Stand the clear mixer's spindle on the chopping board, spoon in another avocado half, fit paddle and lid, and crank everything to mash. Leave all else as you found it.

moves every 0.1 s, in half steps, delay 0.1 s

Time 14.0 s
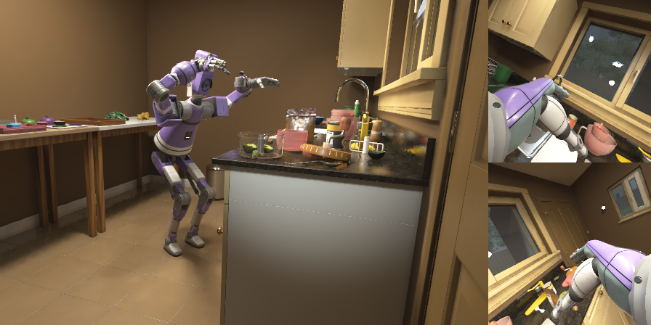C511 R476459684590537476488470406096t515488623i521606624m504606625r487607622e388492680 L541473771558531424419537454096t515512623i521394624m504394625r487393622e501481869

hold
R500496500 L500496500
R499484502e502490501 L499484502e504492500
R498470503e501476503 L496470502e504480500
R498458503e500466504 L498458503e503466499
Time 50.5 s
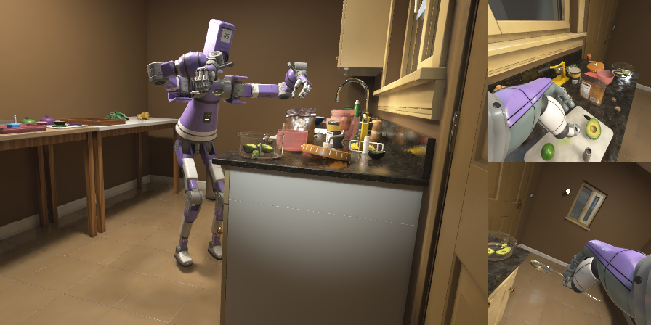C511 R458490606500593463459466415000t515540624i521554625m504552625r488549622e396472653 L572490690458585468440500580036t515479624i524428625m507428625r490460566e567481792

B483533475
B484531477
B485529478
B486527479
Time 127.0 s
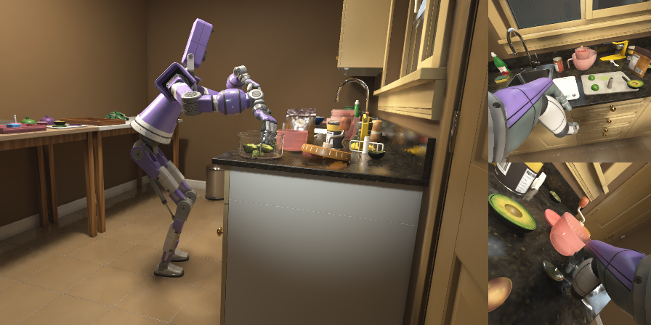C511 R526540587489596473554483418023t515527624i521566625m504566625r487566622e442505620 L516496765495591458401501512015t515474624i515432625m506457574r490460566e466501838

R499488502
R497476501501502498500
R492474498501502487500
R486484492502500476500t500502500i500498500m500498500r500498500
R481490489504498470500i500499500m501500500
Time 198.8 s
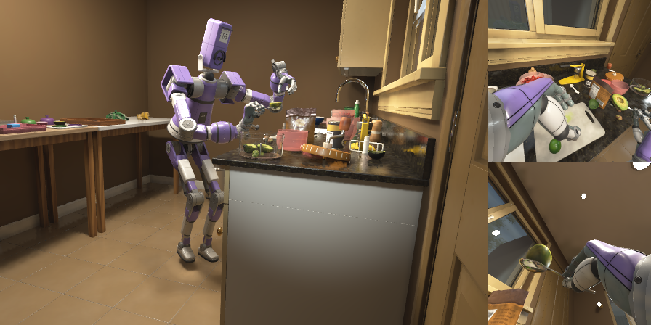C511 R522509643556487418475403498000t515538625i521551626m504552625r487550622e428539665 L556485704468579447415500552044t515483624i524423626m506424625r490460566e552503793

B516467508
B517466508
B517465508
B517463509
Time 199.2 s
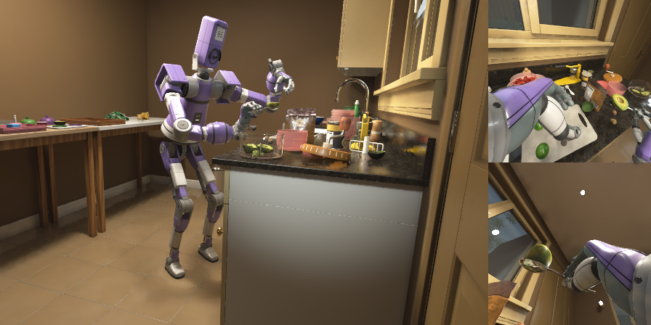C511 R519509632558487419475403497000t515538625i521551626m504552625r487550622e424539651 L551485693469579447413500550044t515483624i524423626m506424625r490460566e545503782

Rt501512496m501498499r501497499 B518462509
B519461509
B519460509
B519459510
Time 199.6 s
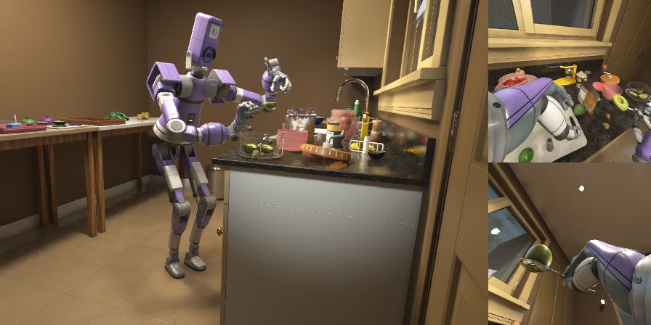C511 R514508618560487421475403497000t515538625i521551626m504552625r487551622e419539635 L545485681471579446412500548044t515483624i524423626m506424625r490460566e537503770

B520460510
B520459510
B520459510
B520458510
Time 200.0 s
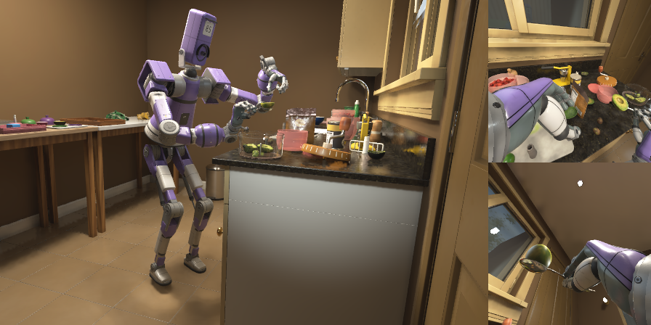C511 R510508604562487423475403496000t515538625i521551626m505552625r487551622e415539618 L539485667472579445411500545044t515483624i524424626m506424625r490460566e529503755

B520458510
B520458510
B520458510
B521458510
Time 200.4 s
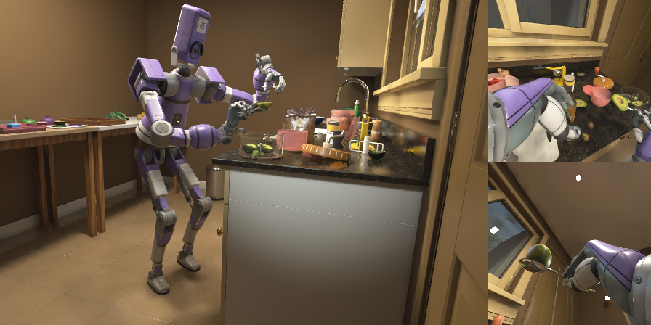C511 R507509588564487424475403495000t515538625i521551626m505552625r487551622e411539600 L534485652474579444410500543044t515483624i524423626m506424625r490460566e521503741

B520460510
B519460509
B519461509
B518462509
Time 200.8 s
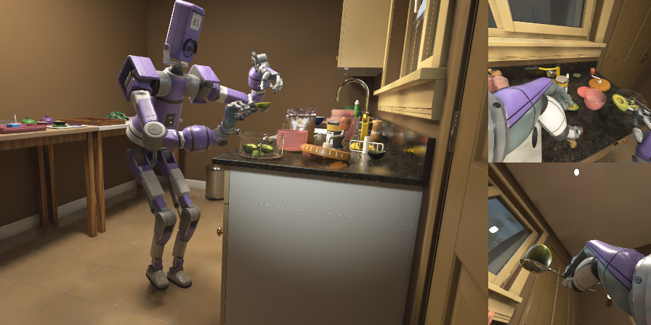C511 R504509573566487426476403495000t515538625i521551626m505552625r487551622e408539582 L529485638475579444408500540044t515483624i524423626m506424625r490460566e513503726

B518463509
B517464509
B516466508
B516467508
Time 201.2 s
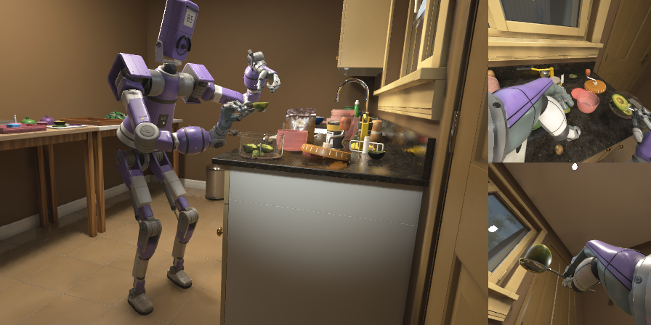C511 R501509559568487428476403494000t515538625i521551626m505552625r487551622e405539566 L525485625477579443407500538044t515483624i524424626m506424625r490460566e507503712

B515469507
B514470507
B514471507
B513473507
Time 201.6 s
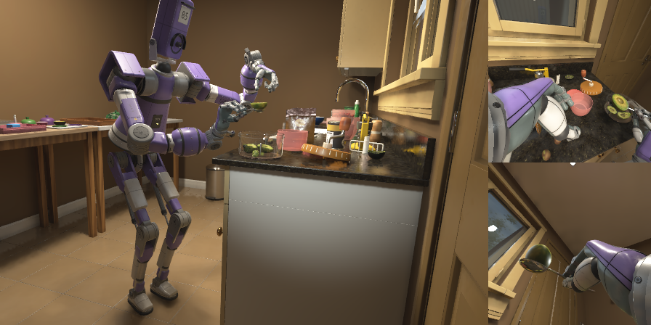C511 R500509549570487429476403493000t515538625i521551626m505552625r487551622e403539552 L522485615478579443407500536044t515483624i524424626m506424625r490460566e502503701

B512476506
B511478505
B510480504
B508482504
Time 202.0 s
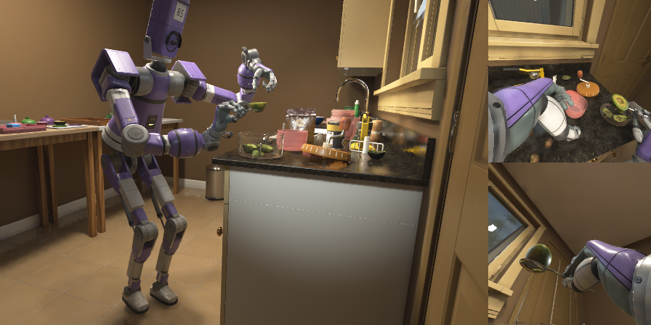C511 R498509539571487431476403493000t515538625i521551626m505552625r487551622e402539541 L519485605479579442406500534044t515483624i524424626m506424625r490460566e498503692

B507484504
B506486504
B505489503
B504491502
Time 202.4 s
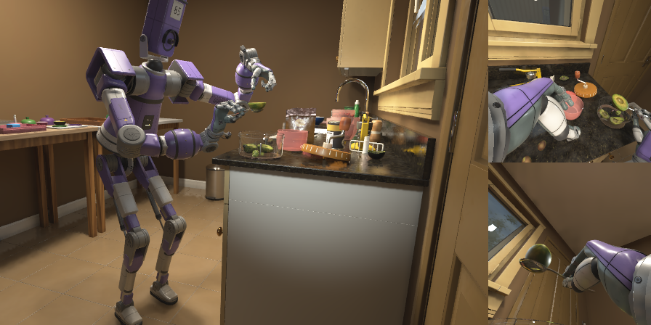C511 R497508533572487432476403493000t515538625i521551626m505552625r487551622e401539534 L517485599480579442406500533044t515483624i524424626m506424625r490460566e495503686

B503494501
Rt502512495m500497498r501495498 B502496501
hold
hold
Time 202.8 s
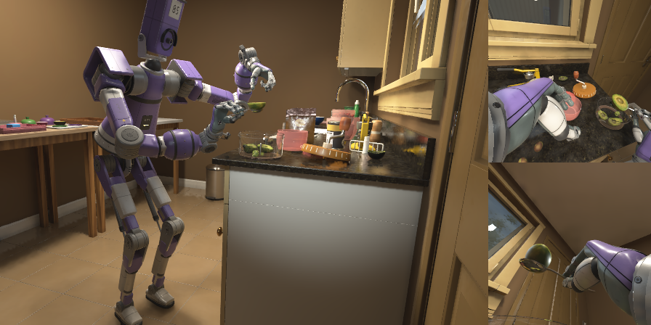C511 R497509530572487432476403493000t515538624i521551626m505551625r487550622e400539531 L517485597480579442405500532044t515483624i524423626m506424625r490460566e494503683

hold
hold
hold
R501500487500496500500
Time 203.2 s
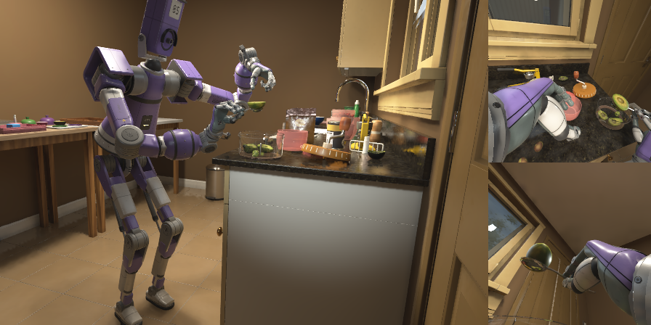C511 R497509530572487432476403493000t515538624i521551626m504551624r487549622e401539531 L517485597480579442405500532044t515483624i524423626m506424625r490460566e494503683

R502502473500492500500
R500504461499488497500
R499506453499486497500
R501506454502486501500
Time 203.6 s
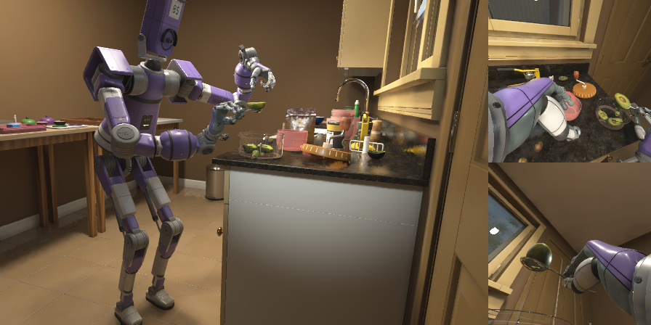C511 R497509524576486437476403492000t515538624i521551626m504551624r487549622e398538528 L517485597480579442405500532044t515483624i524424626m506424625r490460566e494503683

R502508462505488507500
R501512475509492512500
R498514487513496514500
R498514496514498515500
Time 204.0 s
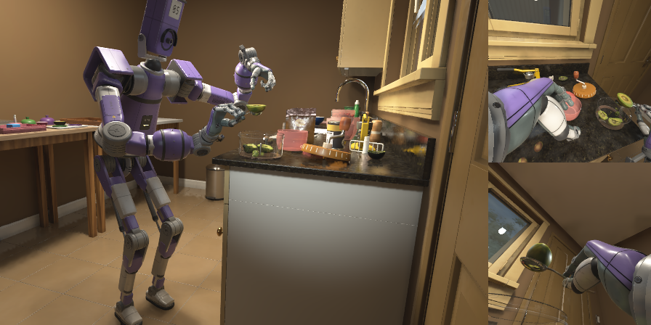C511 R498512517581494442482403486000t515538624i521551626m504551624r487549622e393536522 L517485597480579442405500532044t515483624i524423626m506424625r490460566e494503683

R500512500513498517500
R500510500513500517500
R500508500513500517500e491496492
R500508500511498518500
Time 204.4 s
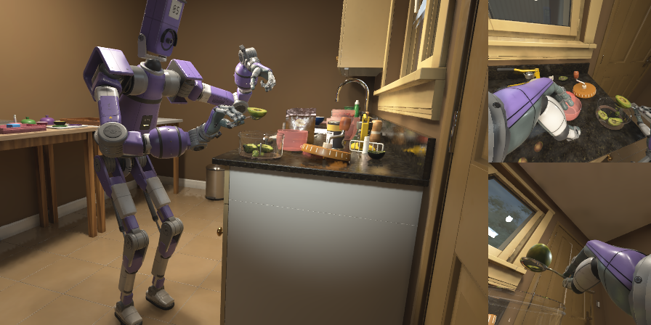C511 R498515517582509443494403476000t516538624i521551626m504551624r488549622e390536522 L517485597480579442405500532044t515483624i524423626m506424625r490460566e494503683

R500506500511498518500
R500506500511498518500
R500504500511498518500
R501502498509498519500
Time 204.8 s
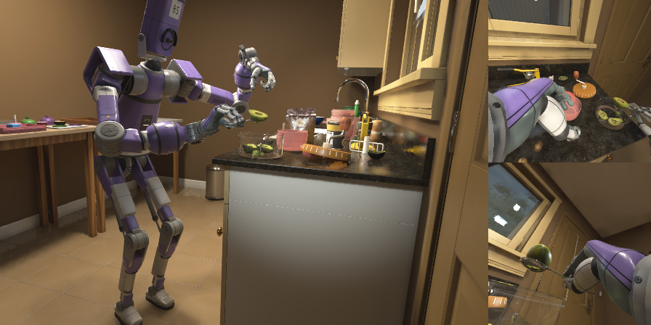C511 R498517517580524445507405469000t516538624i521551626m504551624r488549622e389535520 L517485597480579442405500532044t515483624i524424626m506424625r490460566e494503683

R501500498511498518500
R501498498511496518500
R501498498511496518500
R502498497511496518500e505480484
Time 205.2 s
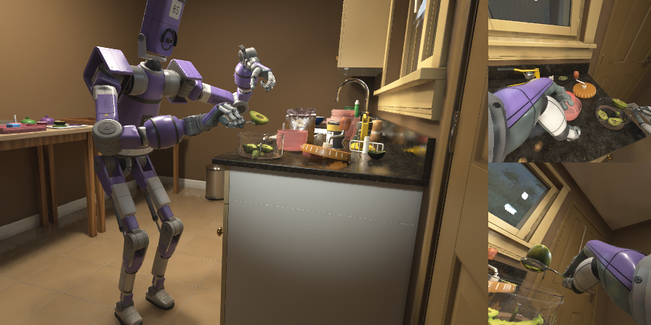C511 R498517517577538450520410463000t516538624i521551626m504551624r488549622e388534518 L517485597480579442405500532044t515483624i524424626m506424625r490460566e494503683

R502500497509496519500
R504500498509496519500
R504500498511496518500
R504500498511496518500
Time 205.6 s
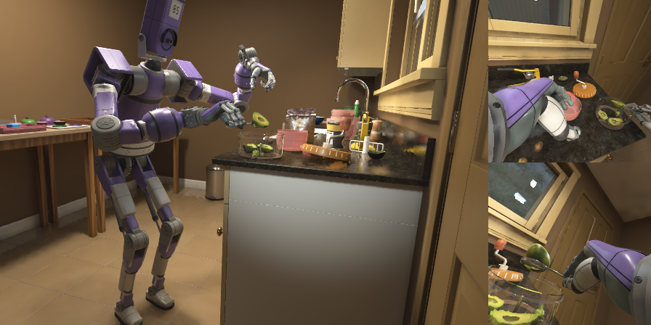C511 R498518517572552455533416457000t516538624i521551626m504551624r488549622e389530515 L517485597480579442405500532044t515483624i524424626m506424625r490460566e494503683

R502500497511496518500
R503500495510496515500
R504500498508496514500t500510497i499493498m500499500r500501500
R503502499
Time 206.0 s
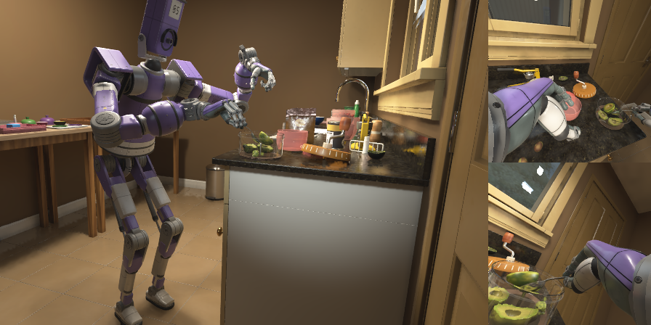C511 R499519516567563461544424453000t515541623i521552626m504550624r488546621e390527513 L517485597480579442405500532044t515483624i524424626m506424625r490460566e494503683

hold
hold
hold
hold
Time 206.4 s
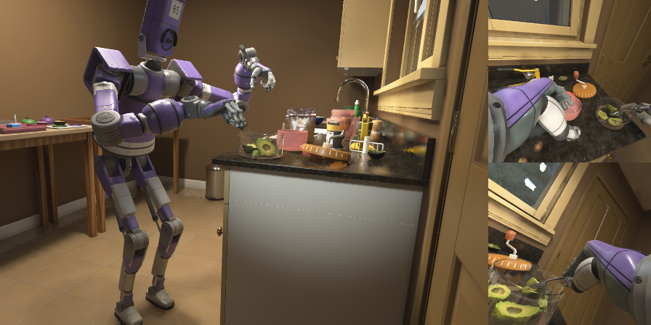C511 R499519516566565462546425452000t514541623i521552626m504550624r488548621e390526513 L517485597480579442405500532044t515483624i524424626m506424625r490460566e494503683

hold
hold
hold
R500492500
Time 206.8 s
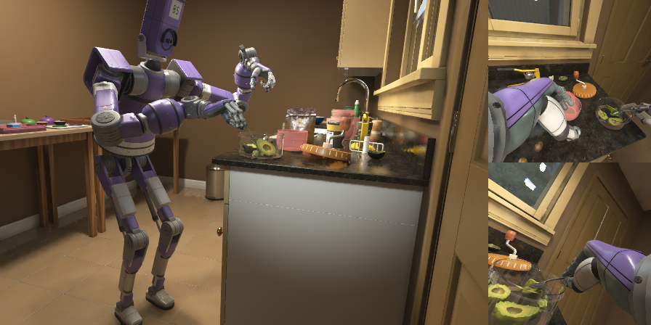C511 R499519516566565462546425452000t514541623i521552626m504550624r488548621e390526513 L517485597480579442405500532044t515483624i524423626m506424625r490460566e494503683

R500484500
R500480500
R500482500
R500480500e507486492
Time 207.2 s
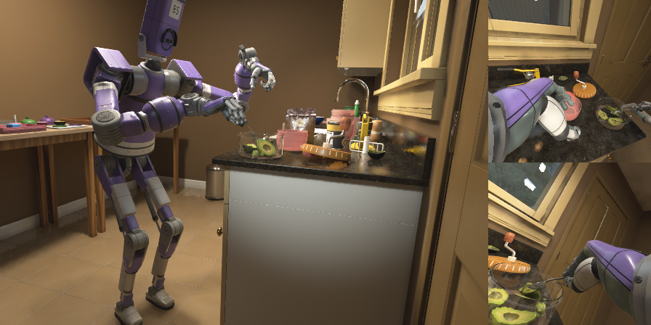C511 R499516516566565462546425452000t514541623i521552626m504550624r488548621e391525513 L517485597480579442405500532044t515483624i524423626m506424625r490460566e494503683

R500478500
R500472500t503509497r500499499
R500468500
R500466500
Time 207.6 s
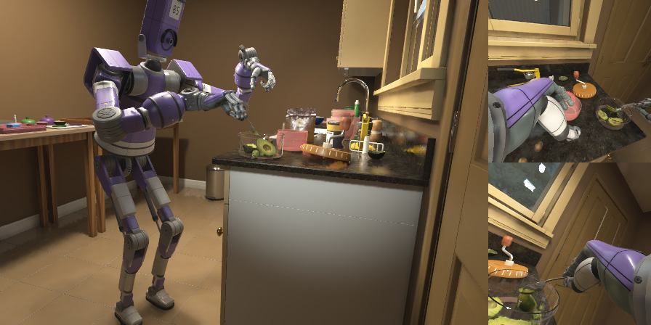C511 R499511516566565462546425452000t515540623i521552626m504550624r488548620e393523511 L517485597480579442405500532044t515483624i524424626m506424625r490460566e494503683

R500464500
R500466500
R500470500
R500484500
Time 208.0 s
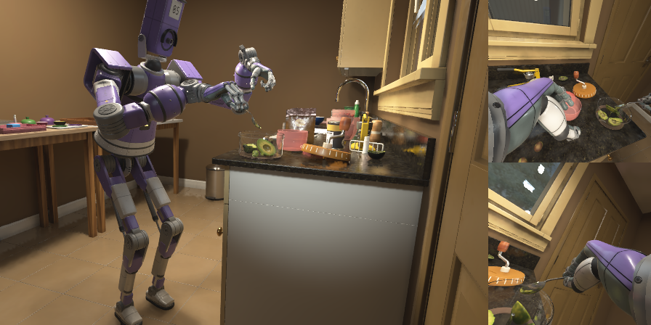C511 R499504516566565462546425452000t515540623i521552626m504550624r488547620e395520510 L517485597480579442405500532044t515483624i524424626m506424625r490460566e494503683

hold
R500500500
hold
R500498500 L500498500
R500488500e504510514 L500490500e498488503
R499472502e506520534 L499474502e496472507
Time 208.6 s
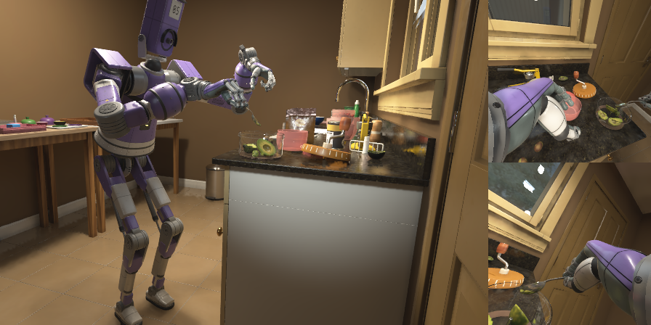C511 R499502516566565462546425452000t515540623i521552626m504550624r488547620e395519510 L517485597480579442405500532044t515483624i524423626m506424625r490460566e494503683

R499456502e507516548 L499458502498500499500e493456508
R497444501498500499500e509504552 L499446502e494446506
R498438499e512492551 L499438502499500497500e496442502
R500446500498502499500e507482543 L497446501e495446501
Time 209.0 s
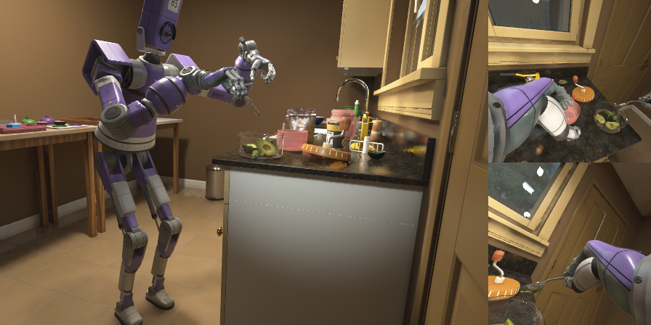C511 R499492516566565462546425453000t515540623i521552626m504550624r488547620e397521519 L517475597481579441405501532044t515483624i524423626m506424625r490460566e494495684

R500450500t502509497i499492497r500501501e503474539 L497450501e492448502
R499454502e498470536 L499454502e491450504
R499454502e497470537 L500454500e488452505
R500454500499500497500e496466539 L500454500e488450505
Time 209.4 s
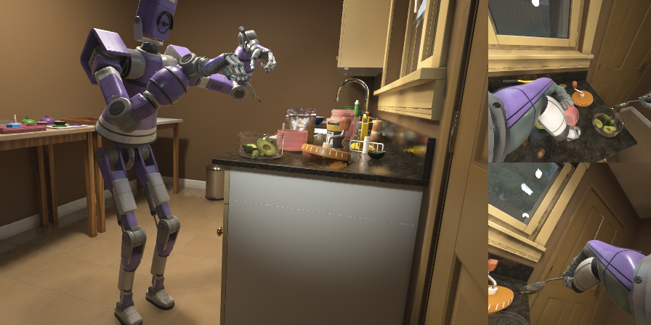C511 R499481516566564461546425453000t515540623i521552626m504550624r488548621e398516527 L516464597481579441405502533044t515483624i524423626m506424625r490460566e492484684

R500460500r500499499e495468541 L500460500e486454504
R500462500500500500500e498468547 L500462500e486456501
R500470500502500501500e496470555 L501470498e483460502
R501494498502500504500e491478555 L504490498501500503500e481472505
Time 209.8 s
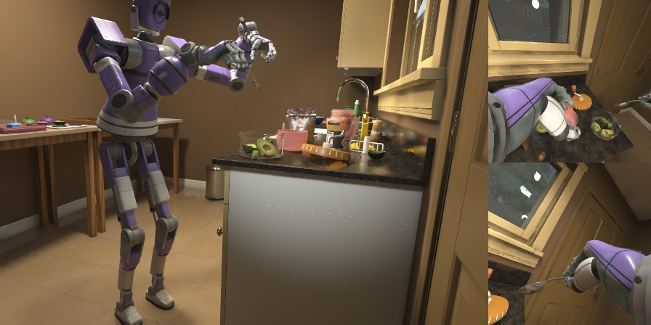C511 R499472516566564461545424453000t515540623i521552626m504550624r488548620e398509536 L516455597481579441405502533044t515483624i524423626m506424625r490460566e490474685

R502512497e495496544 L505506496502500504500
Re500506523
hold
L499492502
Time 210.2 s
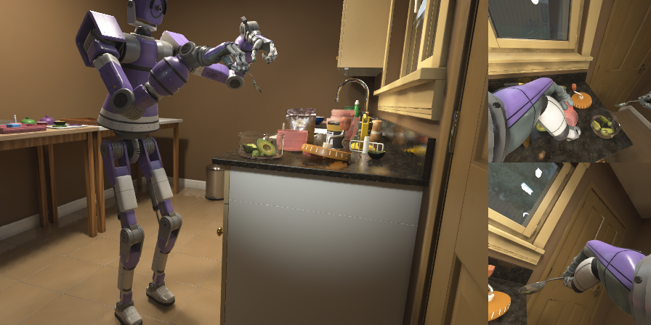C511 R499474516565566462547426452000t515540623i521552626m504550624r488548620e396507545 L517456596479579442406499533044t515483624i524423626m506424625r490460566e487470685

R499492502
hold
B502503501
B505508504
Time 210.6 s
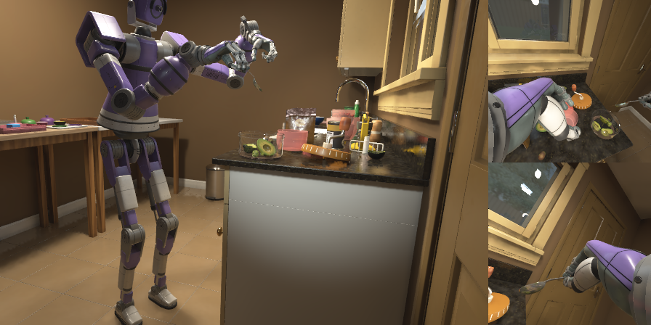C511 R499473516565565462546425452000t515540623i521552626m504550624r488548620e397507544 L517455597480579442405500533044t515483624i524423626m506424625r490460566e487470685

B508514506
B510518508
B513523510
B515527513
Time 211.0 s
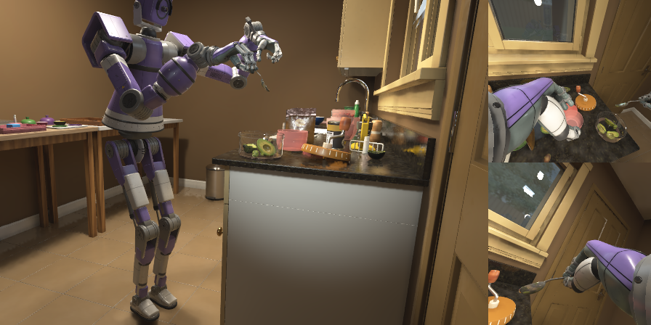C511 R508473521566565463547425453000t515540623i521552626m504550624r488548620e403507547 L524455602481579442405500531044t515483624i524423626m506424625r490460566e492470689

B517530514
B519533515
B521536517
B522538518
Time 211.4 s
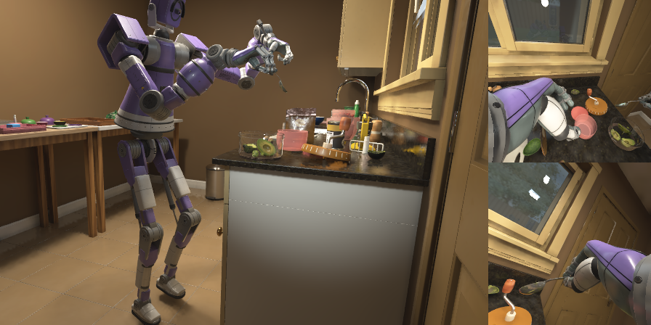C511 R525473532568565466549425455000t515540623i521552626m504550624r488548620e419507553 L538455613484579441404500527044t515483624i524423626m506424625r490460566e502470698

B522539518
B522539518
B523539518
B522538517
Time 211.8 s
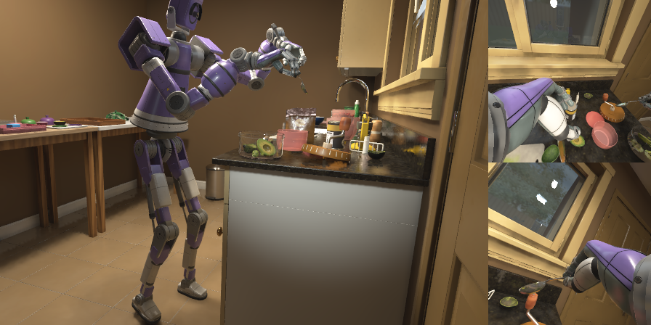C511 R548473547569565469551425458000t515540623i521552626m504550624r488548620e440507562 L556455629487579440402500522044t515483624i524423626m506424625r490460566e515470712

B521536517
B519534516
B518531514
B516528513
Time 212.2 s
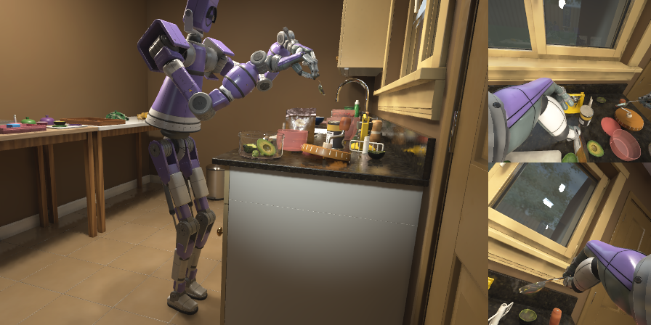C511 R567473561571565473553425460000t515540623i521552626m504550624r488548620e459507572 L571455644489579440401500517044t515483624i524423626m506424625r490460566e527470725

B514524511
B511519509
B508514506
B505510505
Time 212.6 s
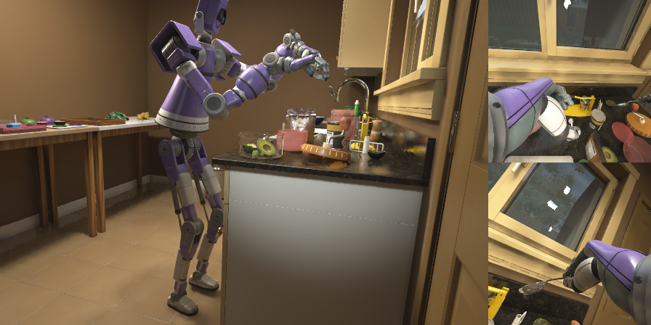C511 R579473571571565475555425462000t515540623i521552626m504550624r488548620e472507579 L581456654491579439401500514044t515483624i524423626m506424625r490460566e534470734

Rt502508498r500501500
hold
hold
hold
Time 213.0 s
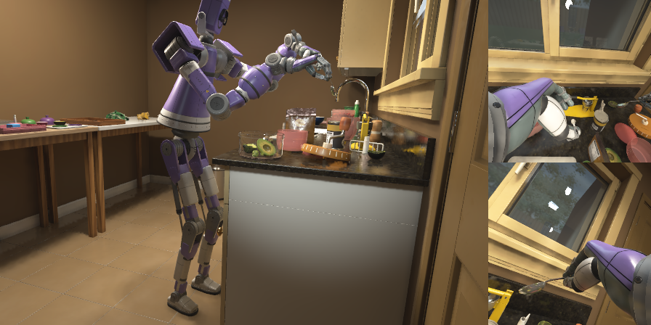C511 R581473573572565475555425462000t515540624i521552626m504550624r488549620e475507581 L582455656492579439401500513044t515483624i524423626m506424625r490460566e536470736

hold
Ri500491497m500498499
hold
hold
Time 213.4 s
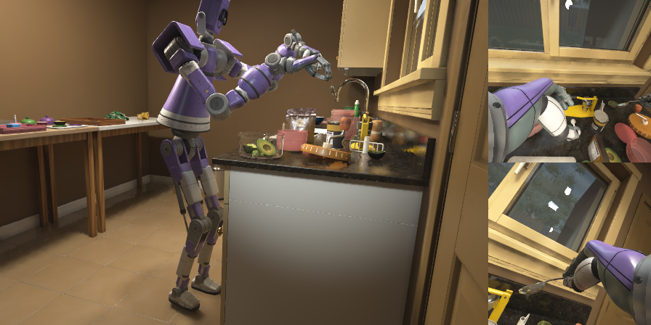C511 R581473573572565475555425462000t515540624i522552626m504550624r488549620e475507580 L582455655492579439401500513044t515483624i524423626m506424625r490460566e536470736

hold
hold
R494506487499506502500e492498486
R485514470499512502500t502510497i498493498e485496470
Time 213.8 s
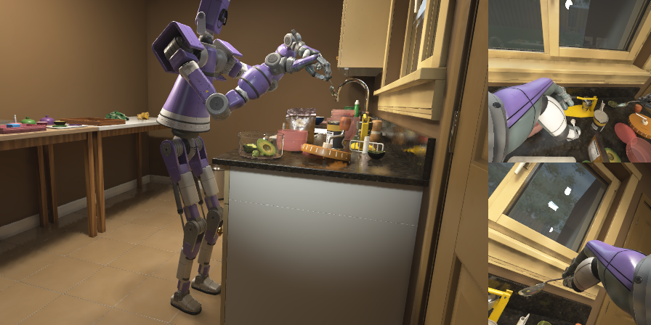C511 R581473573572565475555425462000t515540624i522551626m504549624r488549620e475507580 L582455655492579439401500513044t515483624i524423626m506424625r490460566e536470736

R477520456499518502500e479492457
R475524451498520503500e479496465
R474522450497522505500e482502480
R474526450497522505500e483508493
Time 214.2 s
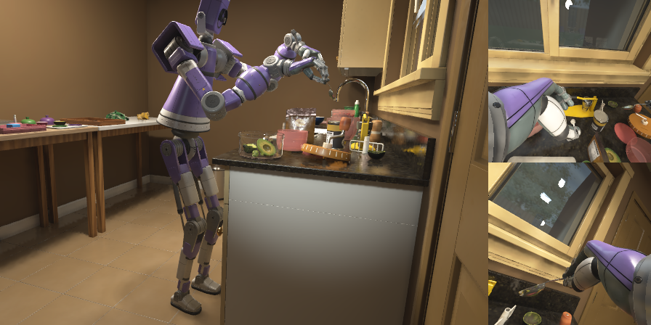C511 R576477563567566465551426456000t514540624i521550626m504549624r488549620e471506574 L582455655492579439401500513044t515483624i524423626m506424625r490460566e536470736

R474524450498522503500
R475524448498522503500
R474526445498524503500
R474526445497524505500e492512509
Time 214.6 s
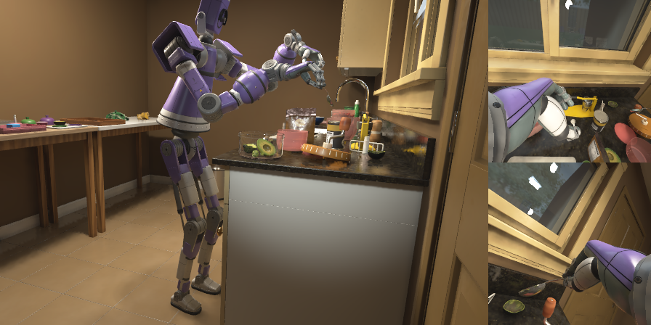C511 R570483552558567454546426450000t514540624i521550626m504549624r488549620e468508573 L582455655492579439401500513044t515483624i524423626m506424625r490460566e536470736

R475524448497524505500
R474524450497524505500
R473524447498524503500
R476524446498522503500
